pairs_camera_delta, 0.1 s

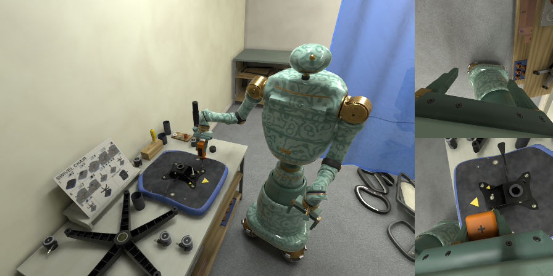R -39 72 1397, -13 97 19, -92 -19 35, 42. L 450 392 1097, -7 76 65, -72 -49 49, 110. Base. Camera 1745, -5 -82 -57

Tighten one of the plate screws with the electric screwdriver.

R: position x=+0 y=+4 z=+1 grip=-10 | L: position x=+0 y=+0 z=+0 | base forward=+0 left=+0 turn_left=+0.0
